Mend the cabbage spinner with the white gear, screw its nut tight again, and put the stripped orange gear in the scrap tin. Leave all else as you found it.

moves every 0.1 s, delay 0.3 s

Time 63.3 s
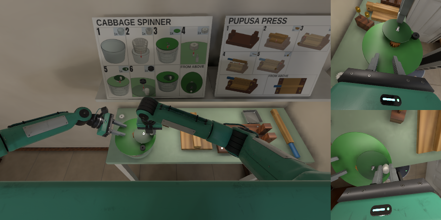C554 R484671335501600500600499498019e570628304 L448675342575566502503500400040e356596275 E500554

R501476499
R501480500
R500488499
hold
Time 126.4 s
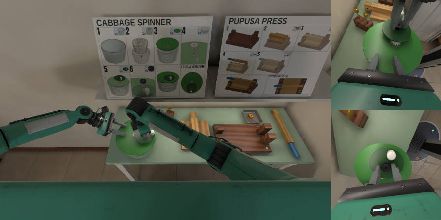C554 R474672336501600501553500415032e555635294 L448675342575566500499500400040e357594277 E500554

R501499500499443499500
R501499500500443499500e508477522
R502500499500444499500
R502500499500444499500
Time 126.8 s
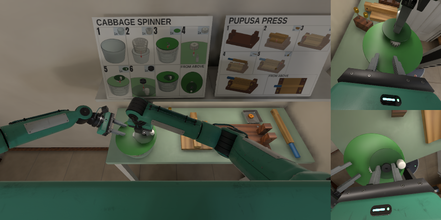C554 R475671336501600501599500487032e561627305 L448675342575566500499500400040e357594277 E500554

R501499499500444499500
R501499500499443499500
R501499500499443499500
R501499500500444499500
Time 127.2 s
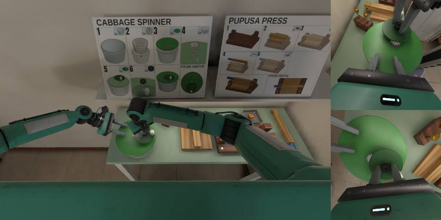C554 R475672336500600501574499567032e564618314 L448675342575566500499500400040e357594277 E500554

R502499499500443500500e501478514
R502500499500447500500
R501500500500468499500
R501499499500489500500
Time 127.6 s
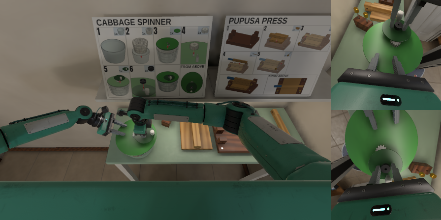C554 R475671336501600501496499600032e565609320 L448675342575566500499500400040e357594277 E500554

hold
hold
R501500499500501500468 L501505498
R501500499500503500500 L501506498
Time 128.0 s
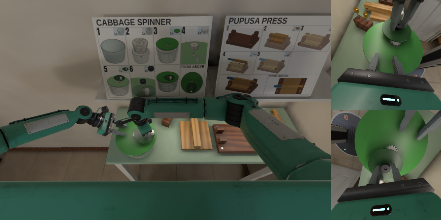C554 R475671336500600501447500585032e566603323 L448675342575566500499500400040e357594277 E500554

R500499499500518500500
R500499499500535500500 L500507497
R500499499500547501500
R500499500500553501500e499517489
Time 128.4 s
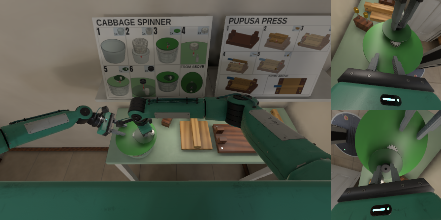C554 R475671336500600501449499586025e566604323 L448675342575566500499500400040e357594277 E500554

R500499500500555502500
R499499500500556502500
R499499500500556502500e496519486
R499498500500556502500
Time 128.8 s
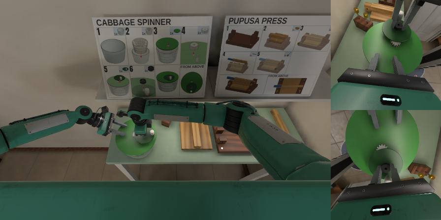C554 R475671336501600501513499599025e565610319 L448675342575566500499500400040e357595277 E500554

R499498500500556502500
R499498499500556502500
R499498499501556503500e494519482
R499498499501556503500
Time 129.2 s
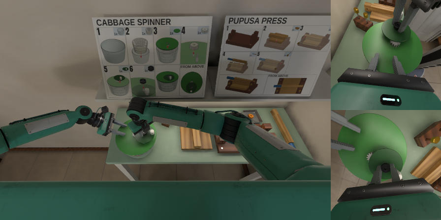C554 R475672336501600500583499555025e563619313 L448675343575566500499500400040e357595277 E500554

R499497500501556503500
R499497500501553502500
R500497500501541502500e491512484
R500498500501526502500
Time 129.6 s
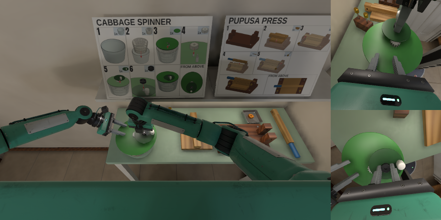C554 R475672336501600500596499472025e560628304 L448675342575566500499501400040e357595277 E500554

R502498502501514501500
hold
R501497501
hold
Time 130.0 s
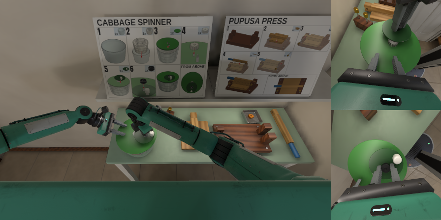C554 R475672336501600500563499422025e557634297 L448675343575566500499500400040e357595278 E500554

R502497501501501500510
R502497501501501500507
hold
hold
R500498498 L500505498
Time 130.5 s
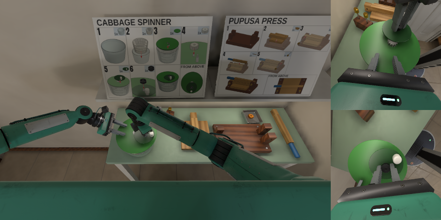C554 R474672336501600500560500420031e556634296 L448675343575566500499500400040e357595278 E500554

R500489496 L498495497
R502479492500498501500 L496484496
R508477483500492501500 L490474492e488481492
R516482473500485500500e522494509 L483473483e483477484
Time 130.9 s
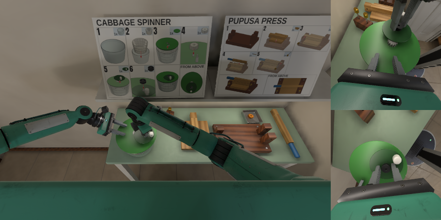C554 R474671336501600500560500420032e556634296 L448675343575566500499500400040e357595277 E500554

R523486463500477499500e537485520 L476479475e482479476
R527489458500472499500e543476526 L472485470e482480471
R528491457500471499500e542469528 L470488469e484479470
R527491460499472499500e536465528 L471489471
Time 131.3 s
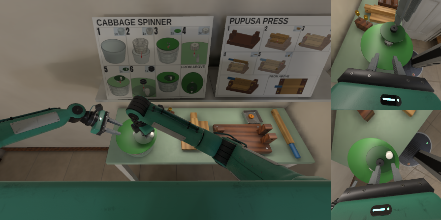C554 R478663328500600501569501428032e562633297 L443666338574567500500500400040e352587272 E500554

R521493468498478500500e525470522 L478491478
R514496479499486500500e514483512 L486494484
R508498489499493499500 L494497491
hold
